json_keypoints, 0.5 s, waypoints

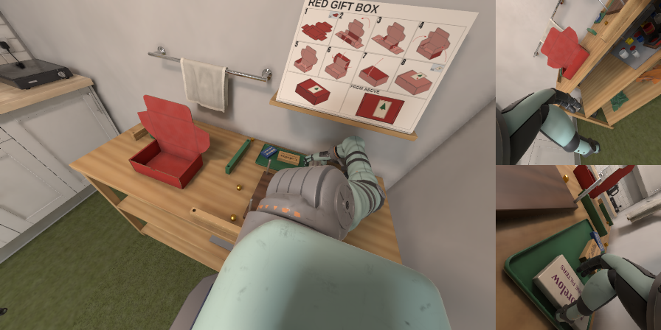R -43 -748 22, 0 -21 -98, 100 5 -1, 70, tips 12 -3 104, 18 80 105, 3 80 105. L 481 132 122, 20 -7 -98, -28 95 -12, 63, tips 12 -2 104, 18 -77 106, 3 -78 105. Base. Head -66 44. Camera 66 -76 595, 23 -66 -72, -91 -41 7
{"right": {"points": [-42.4, -723.0, 139.7, -87.6, -750.2, 22.8, 2.6, -745.7, 21.8], "thumb": [12.2, -2.7, 104.4], "index": [17.6, 80.3, 105.4], "middle": [3.4, 80.2, 105.1]}, "left": {"points": [457.4, 139.8, 239.8, 469.3, 171.2, 117.3, 492.3, 91.8, 127.6], "thumb": [12.5, -1.7, 104.2], "index": [18.1, -77.4, 105.5], "middle": [3.0, -77.8, 104.9]}, "base": [0.0, 0.0, 0.000], "head": [-1.152, 0.770]}

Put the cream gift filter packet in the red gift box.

{"right": {"points": [-30.9, -724.3, 135.3, -76.9, -750.2, 18.5, 12.9, -745.7, 16.7], "thumb": [12.5, -2.1, 104.6], "index": [17.7, 80.7, 104.9], "middle": [3.0, 80.8, 105.4]}, "left": {"points": [457.9, 140.3, 239.7, 469.7, 171.7, 117.2, 492.8, 92.1, 127.5], "thumb": [12.5, -1.4, 104.1], "index": [18.0, -78.0, 105.5], "middle": [3.0, -78.5, 105.1]}, "base": [-0.2, -0.3, 0.001], "head": [-1.150, 0.770]}
